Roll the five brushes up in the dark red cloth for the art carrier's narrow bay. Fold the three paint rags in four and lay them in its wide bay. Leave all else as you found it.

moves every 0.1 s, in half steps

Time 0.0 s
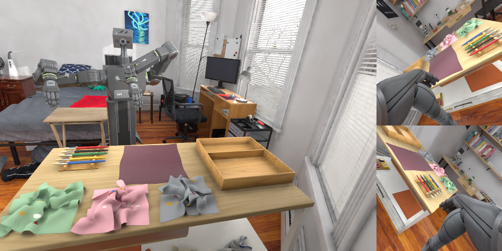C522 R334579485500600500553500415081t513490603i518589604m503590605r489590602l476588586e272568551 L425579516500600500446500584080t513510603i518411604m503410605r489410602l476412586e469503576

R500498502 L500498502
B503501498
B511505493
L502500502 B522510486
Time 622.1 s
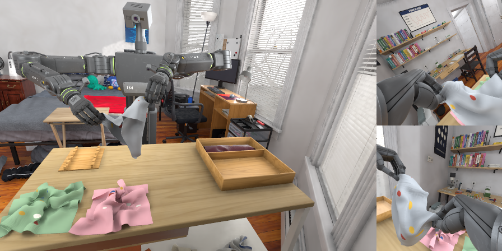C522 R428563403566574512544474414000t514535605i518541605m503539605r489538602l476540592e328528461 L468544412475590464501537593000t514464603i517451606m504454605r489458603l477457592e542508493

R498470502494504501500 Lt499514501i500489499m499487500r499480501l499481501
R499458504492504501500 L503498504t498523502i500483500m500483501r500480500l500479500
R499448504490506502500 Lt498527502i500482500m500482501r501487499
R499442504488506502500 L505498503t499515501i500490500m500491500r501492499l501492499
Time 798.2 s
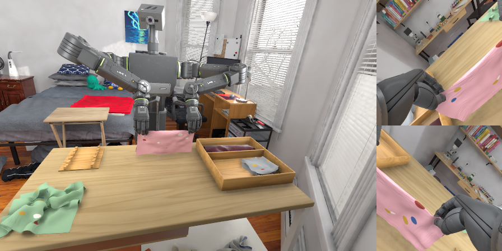C522 R459589440500600500526501403000t513540601i519547605m504547605r489542603l477543592e389508445 L510589454500600500474500597000t514464603i518452606m505455605r489460602l477458592e569523509

R505478483 L505478481e498484498
R503482485 L503482485e498488498
R502486489 L502486489e497488496
Le500494498
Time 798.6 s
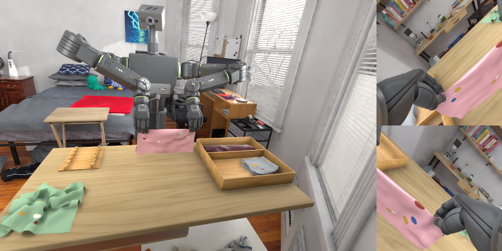C522 R460586437500600501526501403000t513540601i519547605m504547605r489542603l477543592e388506446 L511586451500600501474500597000t514464603i518452606m505455605r489460602l477458592e569521509

hold
hold
hold
hold
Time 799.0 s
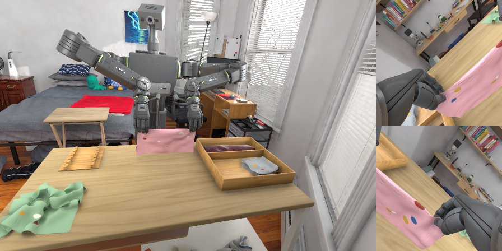C522 R460586437500600500526501403000t513540601i519547605m504547605r489542603l477543592e388505446 L511586450500600500474500597000t514464603i518452606m505455605r489460602l477458592e569520509

hold
hold
hold
hold
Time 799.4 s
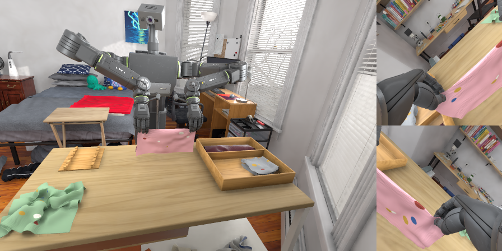C522 R460586437500600500526501403000t513540601i519547605m504547605r489542603l477543592e388505446 L511586450500600500474500597000t514464603i518452606m505455605r489460602l477458592e569520509

hold
hold
hold
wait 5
R498504498 L500504500
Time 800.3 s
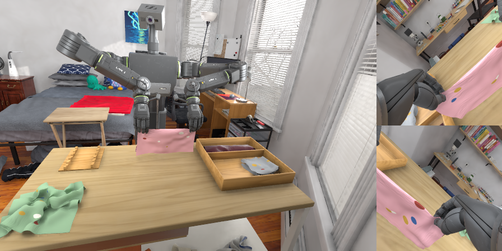C522 R460586437500600500526501403000t513540601i519547605m504547605r489542603l477543592e388505446 L511586450500600500474500597000t514464603i518452606m505455605r489460602l477458592e569520509

R499510496 L499510496
R501518494 L501516494
R502522489 L502520489
R503522485 L504520487
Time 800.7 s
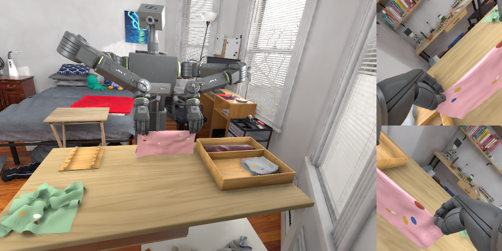C522 R460588436500600501526501403000t513540601i519547605m504547605r489542603l477543592e389507445 L511588449500600501474500597000t514464603i518452606m505455605r489460602l477458592e569521508

R503518483 L503520483
R503516481 L505518481
R504514477 L506516477
R505514475 L505514475
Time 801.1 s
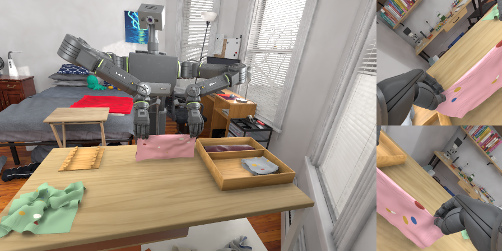C522 R461591432500600501526501403000t513540601i519547605m504547605r489542603l477543592e390510444 L512591446500600501474500597000t514464603i518452606m505455605r489460602l477458592e568523507

R507514474 L507512474
R505514475 L505514475
R505514475 L505514475500500502500
R505514475502500500500 L507514474
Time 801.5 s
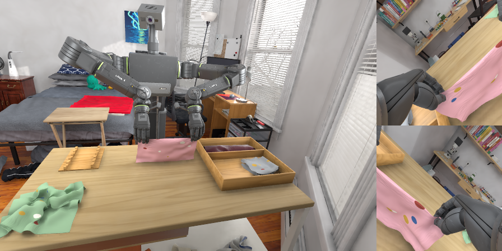C522 R462594428500600501526501403000t513540601i519547605m504547605r489542603l477543592e390512444 L513594441500600501474499597000t514464603i518452606m505455605r489460602l477458592e567525505

R505514475e512506498 L507512474502500502500e489498484
R507512472504500501500 L507512474504500501500m499511494
R507512472504500501500 L505514473
R507516472506500501500 L507516472504498501500
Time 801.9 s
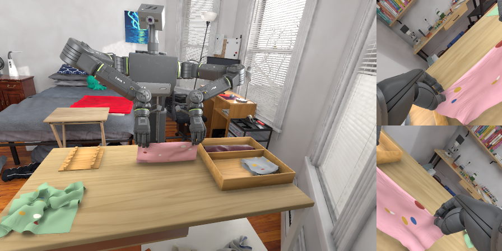C522 R464596423499600503526503403000t513540601i519547605m504547605r489542603l477543592e392513443 L515596437499600503474497597000t514464603i518452606m501456604r489460602l477458592e565524502

R505520473506500501500 L507518472506500501500t505466477i498524488m503510495r500501500l500501500
R507522470506500501500 L507520470506500501500
R505520471506500501500 L507520470506500501500
R505518475504500501500 L505518475506500501500i498525488
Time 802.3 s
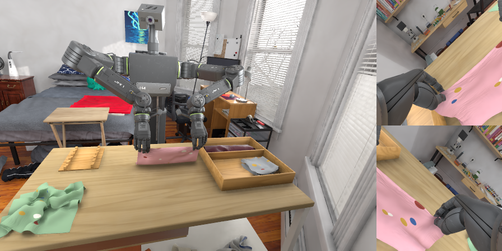C522 R465600418498600507526507404000t513540601i519547605m504547605r489542603l477543592e394515443 L516599432499600506474493596000t514463603i518452606m501457604r489460602l477459592e563526499

R503512481 L505514483504500501500
R502508491502500500500 Lt505466477i498525487
L500502498m503510495r500501500l500501500
hold
